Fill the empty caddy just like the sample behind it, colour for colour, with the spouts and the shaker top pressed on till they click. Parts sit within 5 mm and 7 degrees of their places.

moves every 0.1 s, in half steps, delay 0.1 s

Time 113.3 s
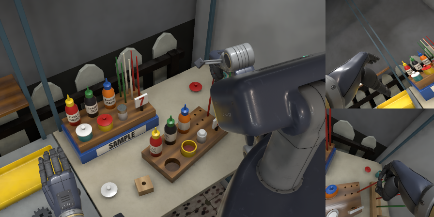C549 R544716473498599510485489598000t517536606i520551608m506544567r490542559l479538554e574728399 L437710376465550579520587454096t515512623i521394624m504394625r487393622l472396602e510732271

hold
hold
hold
R500504494t500501500m500499506r500499506l500501505
R500510492502500500500r500499505l500501504
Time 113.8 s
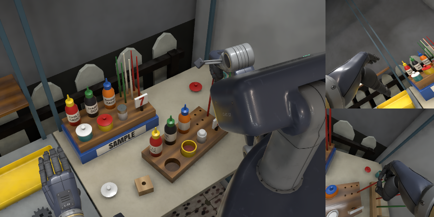C549 R544716473498599511485489598000t517536606i520551608m506544567r490541559l479538554e573728399 L437710376465550579520587454096t515512623i521394624m504394625r487393622l472396602e510732271

R500514492504500498500m500500504
R500516492i500499499
R500516492502500500500
R500514494502500500500
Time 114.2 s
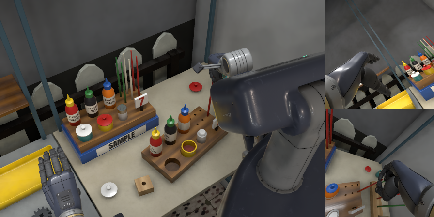C549 R544720471499599512485488598000t517536606i520551608m506544572r490541564l479539558e573730394 L437710376465550579520587454096t515512623i521394624m504394625r487393622l472396602e510732271

R500510498
R500506498
hold
R502500498
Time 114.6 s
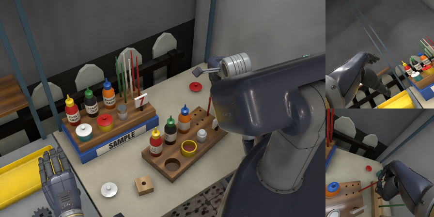C549 R543722471499599513485487598000t517536606i520551608m506544572r490541564l479539558e572730392 L437710376465550579520587454096t515512623i521394624m504394625r487393622l472396602e510732271

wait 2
R502500496m500500499r500500499
Rt500501500i500499500m500500499
R502496496t500499500i500501500m500500501r500500501
R500492496t500497500i500502500m500500501r500500501
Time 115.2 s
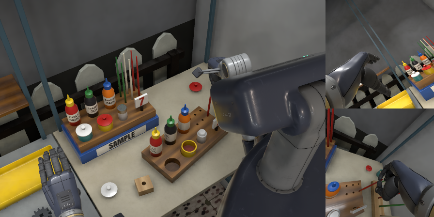C549 R544722471499599513485487598000t517536606i519551608m506544571r490541564l479539558e572731392 L437710376465550579520587454096t515512623i521394624m504394625r487393622l472396602e510732271

R500480498t500496501i500504500e509494519
R502468498t500495500i499505500
R506464500500502500500t500491500i498513500m500500501l500500501
R512462503t500495500r500500501
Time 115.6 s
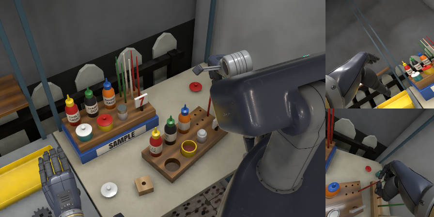C549 R544717471499599513485487598004t517531607i519556608m506544572r490541565l479539558e574729397 L437710376465550579520587454096t515512623i521394624m504394625r487393622l472396602e510732271

R529462510498508502500t500498500
R547462519496514502500m500500501l500500501
R568466524494516500500
R584470525494516500500r500500501
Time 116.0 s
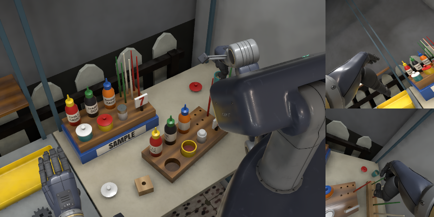C549 R551709474499599511492489599012t517528607i518566608m506544574r490541565l478539559e576724406 L437710376465550579520587454096t515512623i521394624m504394625r487393622l472396602e510732271

R588480523496516502500
R585492521496516502500
R571504518496516500500e524492503
R553514513496514500500
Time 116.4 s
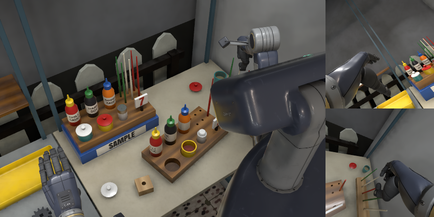C549 R570706479499600507504493600012t517528607i518566608m506544574r490541566l478539560e582721409 L437710376465550579520587454096t515512623i521394624m504394625r487393622l472396602e510732271

R532518506498510500500
R514520501500506500500
R504512500
hold
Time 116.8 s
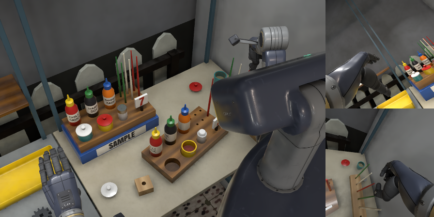C549 R575711481499600505511495599012t517528607i518566608m506544574r490541566l478539560e582722407 L437710376465550579520587454096t515512623i521394624m504394625r487393622l472396602e510732271

R500498496500500500500
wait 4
R502498498
R502500498t500504500i500496500
R502510494502500500500t500505500i500495500
R502520492
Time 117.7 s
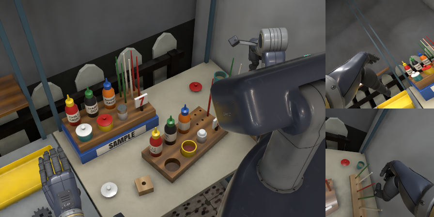C549 R576711481499600506511495599010t517530607i518565608m506544574r490541566l478539560e582723406 L437710376465550579520587454096t515512623i521394624m504394625r487393622l472396602e510732271

R500532494502500502500i501495500
R500540496i501495500
R502538496t501501500i501495500
R502528498t500502500i500495500
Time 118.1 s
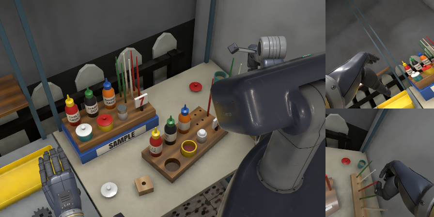C549 R575719480498600506511494599003t517533607i519559608m506544574r490541566l478539560e579727399 L437710376465550579520587454096t515512623i521394624m504394625r487393622l472396602e510732271

R500514498t500503500i500495500
Rt500504500i500495500
Ri500496500
Rt500503500
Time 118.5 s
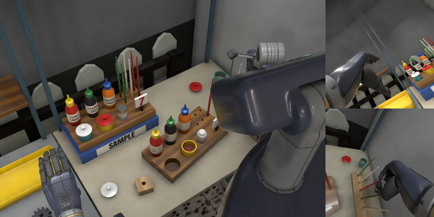C549 R575722480498600507511494599000t517536607i519553609m506544574r490541566l478539560e579728398 L437710376465550579520587454096t515512623i521394624m504394625r487393622l472396602e510732271

Rt500500499i500498499
Rt501502498i501496497m500500498r500500498l501500498
Rt501504497i501494496m500500497r500500497
Rm500500497l501500497
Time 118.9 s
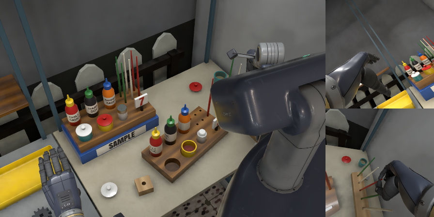C549 R575722480498600507511494599000t518536606i519552608m506544573r490541565l479539559e579728398 L437710376465550579520587454096t515512623i521394624m504394625r487393622l472396602e510732271

Rt500505497i501495497m500500497r500500497
Rm500500497r500500497l501500498
Rl501499499
Rl501499499
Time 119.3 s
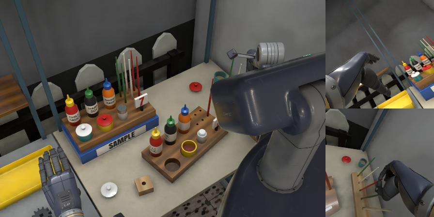C549 R575722480498600507511494599000t518537606i519552608m507544569r490540562l479539556e579728398 L437710376465550579520587454096t515512623i521394624m504394625r487393622l472396602e510732271

Rl501499499
hold
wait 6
R502482498
R502464498
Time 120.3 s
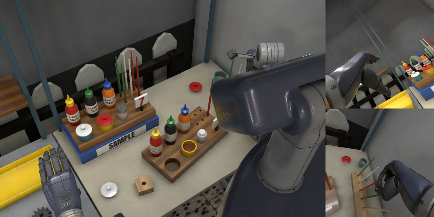C549 R575721480498600506511494599000t518537606i519552608m507544568r490540561l480538555e579727399 L437710376465550579520587454096t515512623i521394624m504394625r487393622l472396602e510732271

R502452498
R500446500
R490446499
R478450497502500498500
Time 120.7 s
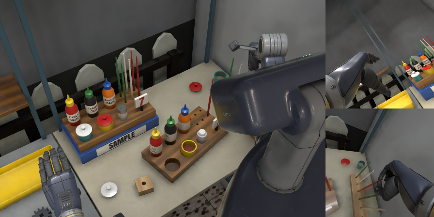C549 R575711481498600507511493599000t518537606i519552608m507544568r490540561l480538555e581723407 L437710376465550579520587454096t515512623i521394624m504394625r487393622l472396602e510732271

R456452495
R434454494502500498500e491474545
R418460495e483474543
R409468494e470476540
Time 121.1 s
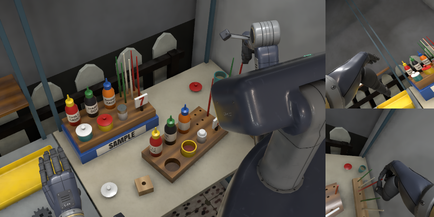C549 R564701480500600508511492599000t518537606i519552608m507544568r490540561l480538555e579717416 L437710376465550579520587454096t515512623i521394624m504394625r487393622l472396602e510732271

R405482492502500498500e464482528
R409496488e461492518
R425508485502500500500e466502504
R443518485502500500500e476508493
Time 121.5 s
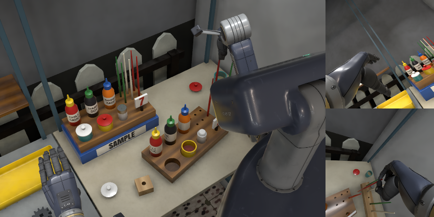C549 R544699479501600509511491599000t518537606i519552608m507544568r490540561l480538555e571715420 L437710376465550579520587454096t515512623i521394624m504394625r487393622l472396602e510732271

R465522488
R486522493
R498514496
hold
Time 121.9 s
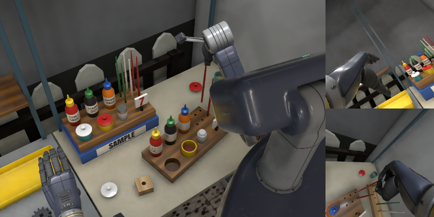C549 R538703477501600510511490599000t518537606i519552608m507544568r490540561l480538555e570718417 L437710376465550579520587454096t515512623i521394624m504394625r487393622l472396602e510732271

hold
hold
hold
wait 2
R500508498
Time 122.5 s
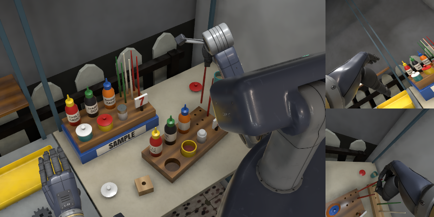C549 R538704477501600510511490599000t518537606i519552608m507544568r490540561l480538555e570718417 L437710376465550579520587454096t515512623i521394624m504394625r487393622l472396602e510732271

R500518498
R502528500
R502534500
R500534498
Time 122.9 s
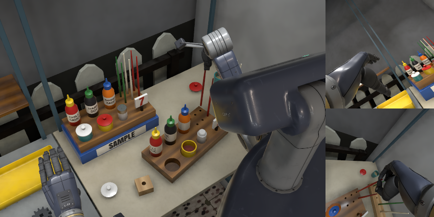C549 R538710478501600510511490599000t518537606i519552608m507544568r490540561l480538555e570721413 L437710376465550579520587454096t515512623i521394624m504394625r487393622l472396602e510732271

R500528498
R500524498
R502520498
hold
